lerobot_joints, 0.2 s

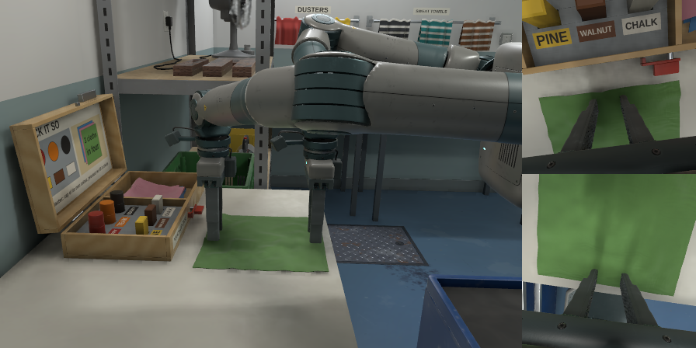R joints 105 9 -112 109 -82 67 -87, 494 38 23, 0 0 -100, 5 -100 0, 40. L joints 96 13 -106 72 100 -78 59, 705 48 23, 0 0 -100, 4 -100 0, 39. Torso joints 600. Base. Camera 547 898 426, 7 -95 -31, -100 -8 1
{"right_j1.pos": 104.8, "right_j2.pos": 8.9, "right_j3.pos": -112.3, "right_j4.pos": 109.1, "right_j5.pos": -82.2, "right_j6.pos": 66.6, "right_j7.pos": -86.9, "right_grip.pos": 31, "left_j1.pos": 96.0, "left_j2.pos": 13.2, "left_j3.pos": -106.3, "left_j4.pos": 72.0, "left_j5.pos": 100.1, "left_j6.pos": -77.8, "left_j7.pos": 59.1, "left_grip.pos": 30, "t1.pos": 600.2, "forward.pos": 0.0, "left.pos": 0.0, "turn_left.pos": 0.0}

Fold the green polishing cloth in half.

{"right_j1.pos": 104.3, "right_j2.pos": 8.8, "right_j3.pos": -112.6, "right_j4.pos": 109.0, "right_j5.pos": -82.7, "right_j6.pos": 66.3, "right_j7.pos": -86.8, "right_grip.pos": 31, "left_j1.pos": 95.6, "left_j2.pos": 13.0, "left_j3.pos": -106.3, "left_j4.pos": 71.6, "left_j5.pos": 99.9, "left_j6.pos": -77.5, "left_j7.pos": 59.0, "left_grip.pos": 30, "t1.pos": 600.2, "forward.pos": 0.0, "left.pos": 0.0, "turn_left.pos": 0.0}
